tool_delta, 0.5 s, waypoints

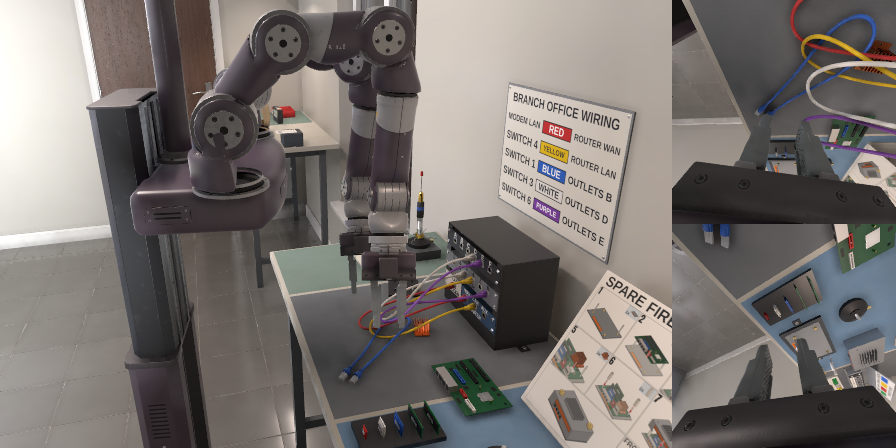R 84 529 841, -1 92 -39, 100 -2 -8, 32. L 49 587 1071, 3 92 -38, 100 -3 0, 32. Base. Camera 735, -1 38 93, 100 2 0

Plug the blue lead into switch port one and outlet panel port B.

R504475524528502561500 L438473584527501559500 B500500500
